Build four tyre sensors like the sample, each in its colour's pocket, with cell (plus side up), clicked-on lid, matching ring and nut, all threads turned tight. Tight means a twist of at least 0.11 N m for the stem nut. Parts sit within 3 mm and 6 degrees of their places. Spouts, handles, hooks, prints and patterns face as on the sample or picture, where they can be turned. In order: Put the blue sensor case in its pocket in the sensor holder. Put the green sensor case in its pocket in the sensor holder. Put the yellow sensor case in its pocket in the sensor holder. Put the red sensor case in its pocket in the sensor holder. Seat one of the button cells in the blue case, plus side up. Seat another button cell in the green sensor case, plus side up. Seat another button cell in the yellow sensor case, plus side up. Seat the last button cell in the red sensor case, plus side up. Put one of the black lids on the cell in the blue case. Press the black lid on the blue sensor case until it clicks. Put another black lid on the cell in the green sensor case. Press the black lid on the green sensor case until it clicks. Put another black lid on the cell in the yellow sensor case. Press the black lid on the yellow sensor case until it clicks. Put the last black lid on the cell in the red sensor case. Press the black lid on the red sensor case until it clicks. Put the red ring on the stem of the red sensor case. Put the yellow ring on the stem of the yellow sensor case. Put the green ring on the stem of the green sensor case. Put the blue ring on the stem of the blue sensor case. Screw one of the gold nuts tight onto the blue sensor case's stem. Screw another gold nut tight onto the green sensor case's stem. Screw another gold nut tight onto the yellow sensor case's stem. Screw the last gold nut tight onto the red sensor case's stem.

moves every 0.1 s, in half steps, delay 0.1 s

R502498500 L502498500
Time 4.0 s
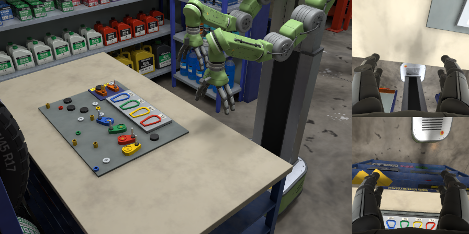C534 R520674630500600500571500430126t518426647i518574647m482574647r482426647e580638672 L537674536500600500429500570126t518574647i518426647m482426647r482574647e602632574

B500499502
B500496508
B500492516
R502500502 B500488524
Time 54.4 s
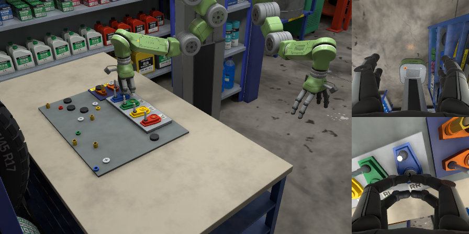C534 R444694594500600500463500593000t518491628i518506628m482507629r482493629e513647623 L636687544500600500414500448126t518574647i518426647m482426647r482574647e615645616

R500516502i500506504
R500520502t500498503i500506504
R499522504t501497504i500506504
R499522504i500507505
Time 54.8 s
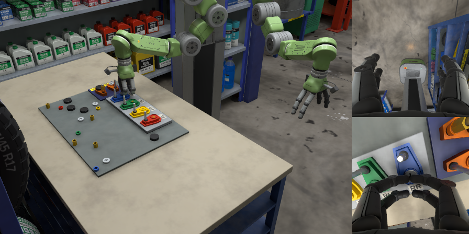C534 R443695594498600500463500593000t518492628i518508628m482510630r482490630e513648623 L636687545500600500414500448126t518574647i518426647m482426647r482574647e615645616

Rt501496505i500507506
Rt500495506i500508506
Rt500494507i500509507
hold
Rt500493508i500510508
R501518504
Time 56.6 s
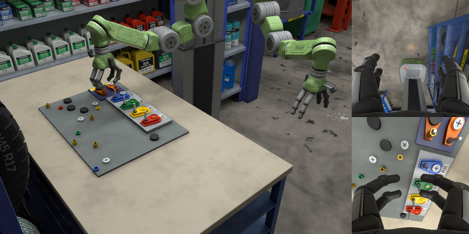C534 R425673572501600500566499575038t519473631i518527631m482526630r482473631e489636609 L636687544500600500414500448126t518574647i518426647m482426647r482574647e615644616

R439534446500588502500e443510459 Le500500498
R438552448500588502500e441530459 Le500496498
R436562448498590502500
R436568452498590502500
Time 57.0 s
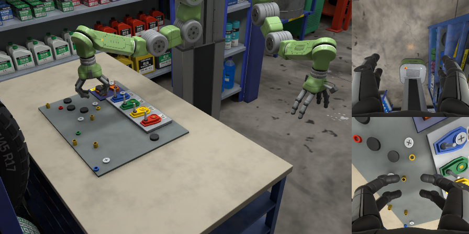C534 R413680560501600501598499520038t519473631i518527631m482527630r482473631e477636600 L636687544500600500414500448126t518574647i518426647m482426647r482574647e615644616

R437568456497590504500
R444562461497582504500
R453552469497572504500
R465538479497554504500
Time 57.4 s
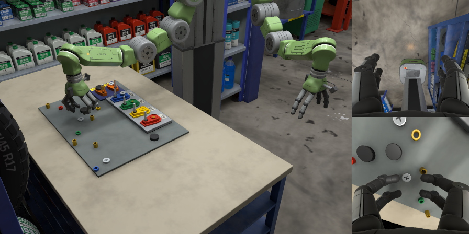C534 R400694551501600501592499460038t519473631i518527631m482527630r482473631e465641592 L635687544500600500414500448126t518574647i518426647m482426647r482574647e615644616

R477526490497536504500
R489514496497518504500
hold
hold
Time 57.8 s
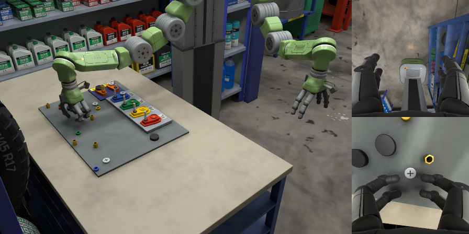C534 R396698548500600500580500440038t519473631i518527631m482527630r482473631e461639589 L636687544500600500414500448126t518574647i518426647m482426647r482574647e615644616

hold
R502504502
R502510502
R504516503
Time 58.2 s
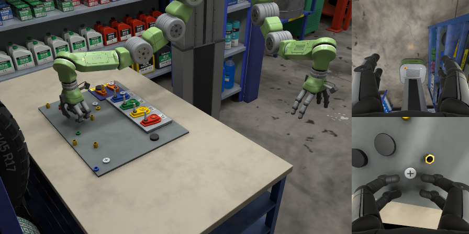C534 R396699548500600500580500441038t519473631i518527631m482527630r482473631e461640590 L636687544500600500414500448126t518574647i518426647m482426647r482574647e615644616

R501520504
R501520504
R502514502t500503500i500497500m500497500r500503500
R502508502t500505500i500495500m500495500r500505500
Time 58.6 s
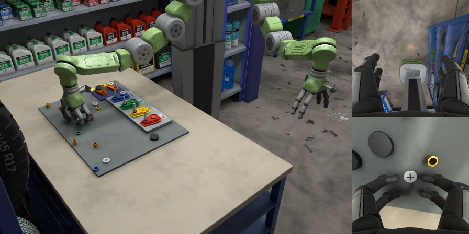C534 R396703548499600500580500441038t519473631i518527631m482526630r482473631e461641590 L636687544500600500414500448126t518574647i518426647m482426647r482574647e615644616

R502504502i500495500r500505500
R501502504500500500500t500503500i500495500m500495500r500505500
R501500504t500502500i500495500m500495500r500505500
Rt500502500i500495500r500504500
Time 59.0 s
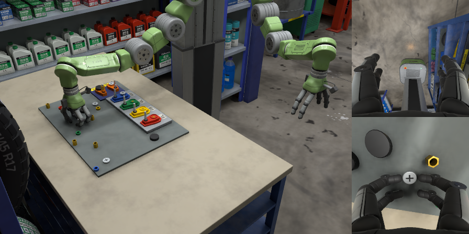C534 R396704548500600500580500441028t519478631i518522630m482521630r482479631e461641590 L636687544500600500414500448126t518574647i518426647m482426647r482574647e615644616

Rt500503500
Rt500503500i500499500
R502494502t500500499i500497499m500498499r500502499
R502488502500498500500t500501499i500494498m500495498r500505498
R508476503500492500500t500501498i500494497
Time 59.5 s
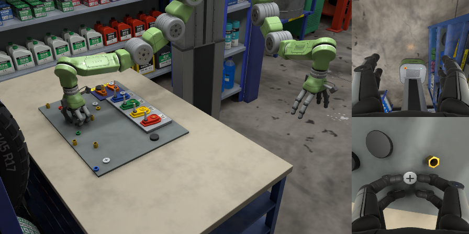C534 R396704548500600500580500441024t519480631i518520631m482518630r482482630e461641590 L636687544500600500414500448126t518574647i518426647m482426647r482574647e615644616

R517464507500480500500t500504499i500494498m500495499r500505499
R530452512500460500500
R544444514500442500500t500505499
R559442521500426500500
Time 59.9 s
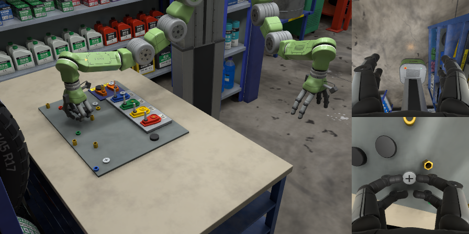C534 R400696549499600500591501458022t519480631i518518630m482512629r482488629e466643592 L636687544500600500414500448126t518574647i518426647m482426647r482574647e615644616

R569442525500416498500t500503499i500495499m500501501r500499501
R572442530500410498500t500502499i500496499m500502501
R571444532500410498500i500497499r500498501
R573450534502410498500m500502501
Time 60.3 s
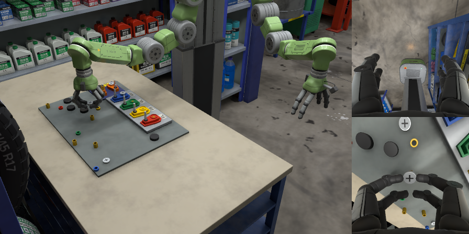C534 R412686553499600499600501508022t519480631i518518631m482512629r482488629e474643596 L636687544500600500414500448126t518574647i518426647m482426647r482574647e615644616

R573458536502408498500t500502499r500498501e561462536 Le500502498
R570470537502408498500t500501499e562460538 Le500504498
R568482541502410498500i500498499m500501500e560476540 Le500504498
R568492541502410498500r500499500e556500537
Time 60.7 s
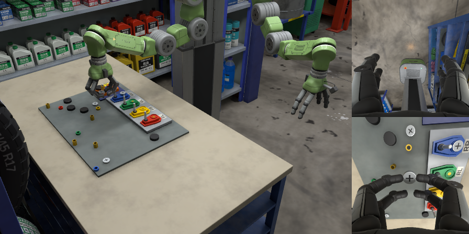C534 R428677561499600499569501572023t519479631i518518631m482514630r482486630e490636606 L636687544500600500414500448126t518574647i518426647m482426647r482574647e615645616

R565498543500410498500m500501500e554514536
R563504542500410498500e554516538
R561512544502410498500e554516538
R559522543502410498500e554520538 Le500492500
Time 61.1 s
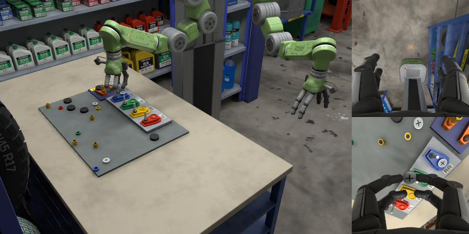C534 R440676568499600499520501598023t519479631i518519631m482515630r482485630e499639612 L636687544500600500414500448126t518574647i518426647m482426647r482574647e615645616

R555532545502410498500t500501500e554522540
R548542539500418498500e552518538
R539548534500430498500
R526542523500450500500
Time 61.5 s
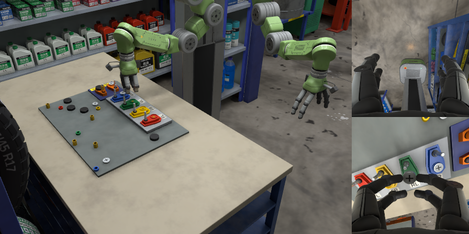C534 R451683576500600500459500591024t519479631i518518631m482515630r482485630e510643620 L636687544500600500414500448126t518574647i518426647m482426647r482574647e615645616

R516536515500470500500
R507526507500486500500
R503516505
R500506502
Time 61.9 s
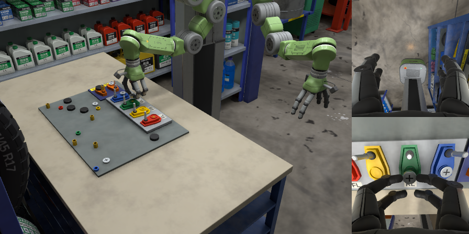C534 R455690579500600500437500578024t519479631i518518631m482515630r482485630e515646624 L636687544500600500414500448126t518574647i518426647m482426647r482574647e615645616

hold
hold
hold
R499506504500498500500
R499512506
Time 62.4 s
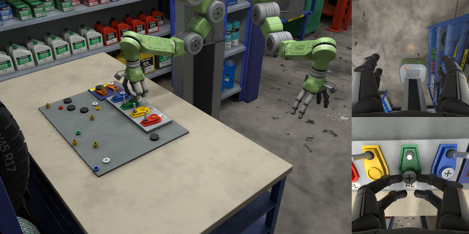C534 R455691579500600500437500578024t519479631i518518631m482515630r482485630e516646624 L636687544500600500414500448126t518574647i518426647m482426647r482574647e615645616

R499516504
R500516502
R500512502
R499506504
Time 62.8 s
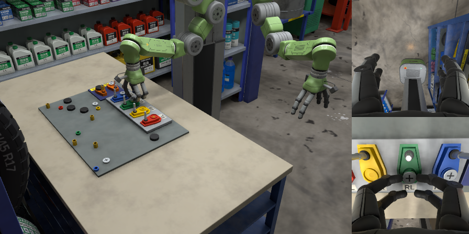C534 R455694580500600500436500577024t519479631i518518631m482515630r482485630e516647624 L636687544500600500414500448126t518574647i518426647m482426647r482574647e615645616

Rt500501500i500499500
Rt500499500i500501500
Ri500502500m500502500r500498500
Rt500498500i500503500m500503500r500497500
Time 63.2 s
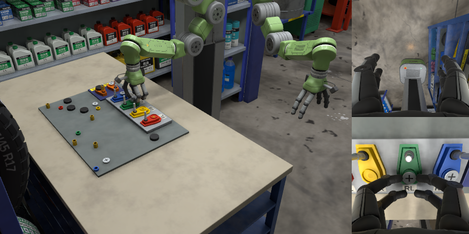C534 R455695580500600500436500577024t519478631i518518631m482515630r482485630e516648624 L636687544500600500414500448126t518574647i518426647m482426647r482574647e615645616

Rt500497500i500504501m500504500r500496500
Rt500495500i500506501m500508500r500492500
Rt500497499
Rt500500499i500503500
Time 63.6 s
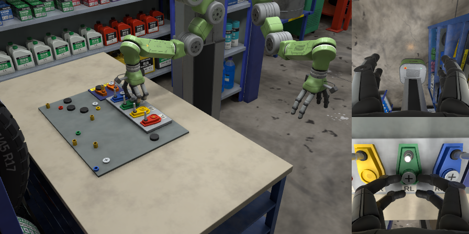C534 R455695580500600500436500577031t519475631i518522631m482519630r482481630e516648624 L636687544500600500414500448126t518574647i518426647m482426647r482574647e615645616

hold
R500494502r500499500
R500488502
R502484502t500506500i500495499m500496500r500504500
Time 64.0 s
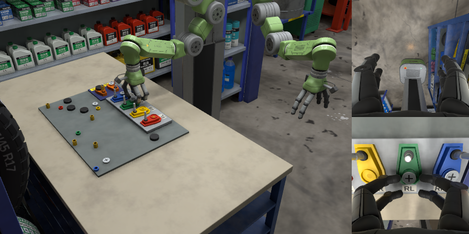C534 R455695580500600500436500577034t519475630i518525631m482524630r482476630e516648624 L636687544500600500414500448126t518574647i518426647m482426647r482574647e615645616

R504484503t500512500i500489499m500490500r500510500
R506488501t500512501i500488500m500489501r500512501
R504494501t500509500i500490500m500490500r500510500
Ri500495500m500495500r500505500
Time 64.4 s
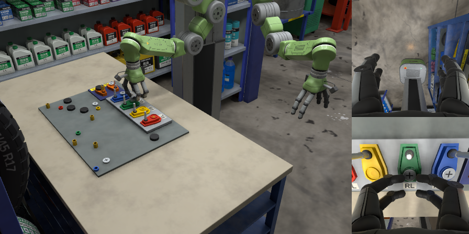C534 R455692580500600500436500577013t519486631i518515631m482515631r482485631e516646625 L636687544500600500414500448126t518574647i518426647m482426647r482574647e615645616

Rt500499500i500497500m500497500r500503500
R500500502t500501500
R500504502t500500499i500495498m500495498r500505498
R502506502t500501500i500499500m500499500r500501500
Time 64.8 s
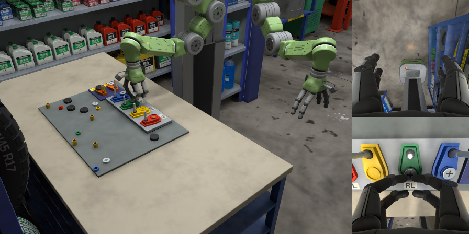C534 R455692580500600500436500577007t519488631i518511631m482511631r482489631e516646624 L636687544500600500414500448126t518574647i518426647m482426647r482574647e615645616

R502510502t500501500
R500512502i500502501
R500514502r500499500
R500516502t500500501r500499500
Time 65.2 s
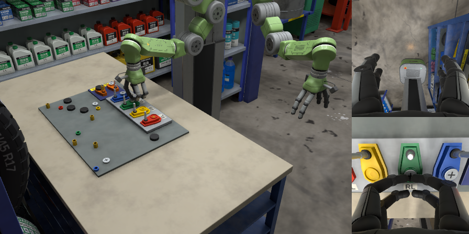C534 R455694579500600500436500577004t519490630i518509630m482510630r482490631e516647625 L636687544500600500414500448126t518574647i518426647m482426647r482574647e615645616

R499518504
R499522504t500499502i500502502
R499522504t500499503i500502503
R502524502t500498504i500503504
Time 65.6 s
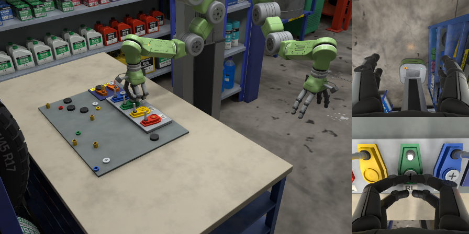C534 R455695579499600499436500577003t519491628i518509628m482510631r482490631e516648625 L636687545500600500414500448126t518574647i518426647m482426647r482574647e615645616

Ri500503505
Rt500497505
Rt500497506i500504506
Rt500496506
R499522504t500496506i500504507
R499518504t500495507
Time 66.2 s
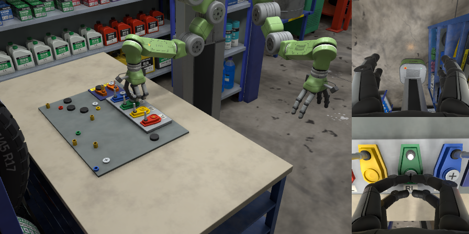C534 R455695579498600498436500577002t518491629i518510629m482510631r482490631e516649625 L636687545500600500414500448126t518574647i518426647m482426647r482574647e615645616

R499512504i500505507
R502500502t500495506
R500488498503502494500t500489505i500511505m500505500r500496500
R500472488503510494500t500482504i500518503m500510500r500490500
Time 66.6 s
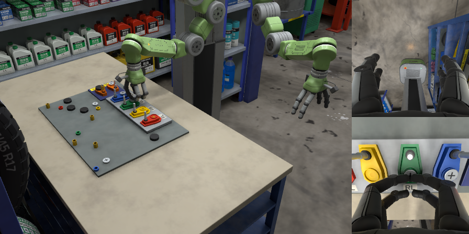C534 R455694579498600499436500577003t518491632i518509632m482510631r482490631e516648625 L636687545500600500414500448126t518574647i518426647m482426647r482574647e615645616

R498460469503524496500t500477500i500524500m500515500r500485500
R496452444503544494500t500489497i500511497m500513500r500487500
R493454419503560492500t500499496i500502496m500508500
R489458396504574491500t500505497
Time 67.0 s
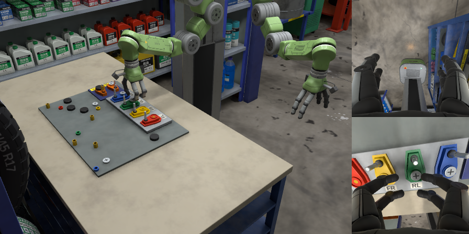C534 R455687573502600501450500587046t518468634i518530634m482523631r482477631e511644620 L636687544500600500414500448126t518574647i518426647m482426647r482574647e615645616

R483468381502582490500
R480476374500586490500e432482414
R480486374496586489500e440480418
R480496376494586489500e445496421 Le500498498
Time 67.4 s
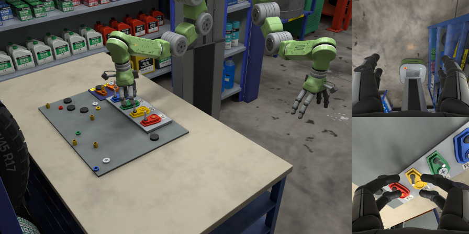C534 R452680549509600501504499600038t518473631i518527631m482526631r482473631e496640604 L636687544500600500414500448126t518574647i518426647m482426647r482574647e615645616

R479506380494586491500
R475516380491586492500
R474528379489586494500
R471538381489586496500
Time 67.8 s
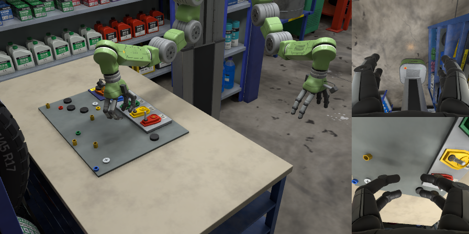C534 R448681523514599491561498579038t518473631i518527631m482527631r482473631e485641587 L636687544500600500414500448126t518574647i518426647m482426647r482574647e615645616

R471542383487586495500
R470542385484586497500
R471540393484584499500
R475536406486576501500
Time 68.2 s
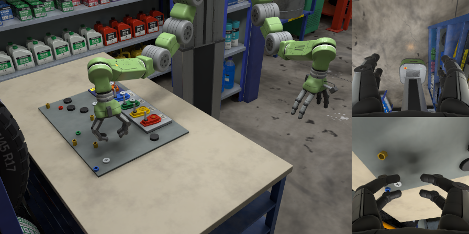C534 R441690497508597478595499530038t518473631i518527631m482527631r482473631e480643574 L636687544500600500414500448126t518574647i518426647m482426647r482574647e615645616

R481530427487562502500
R484520452491544502500
R491512474493526503500
R496504491495512503500
